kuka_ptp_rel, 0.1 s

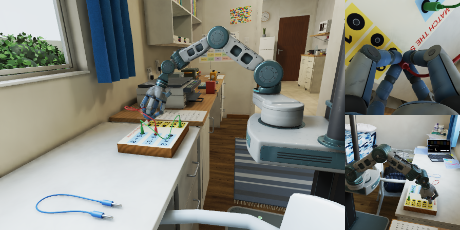R joints 75 -71 45 79 -30 34 10, 642 -57 841, 30 39 -87, 94 5 35, 10, tips 0 -14 156, 14 0 156, 0 14 156, -14 0 156. Torso joints 523. Base. Camera 198 800 1140, 33 -90 -30, -94 -33 -5

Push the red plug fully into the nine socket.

PTP_REL {A1 -0.01, A2 0.09, A3 0.63, A4 0.07, A5 0.17, A6 -0.57, A7 -0.44}
GRIP(0.0)
